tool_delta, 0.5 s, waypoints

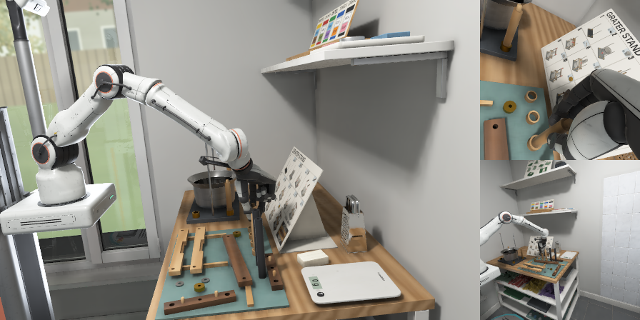R 8 432 1124, 0 100 0, 50 0 87, 10, tips 21 52 176, 34 83 178, 8 83 177, -14 58 85, -30 58 76. Base. Camera 554, -2 21 98, 100 8 0

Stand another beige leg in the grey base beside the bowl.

R501501461500500500490t504532487i497481493m500484493r499503495l500502496
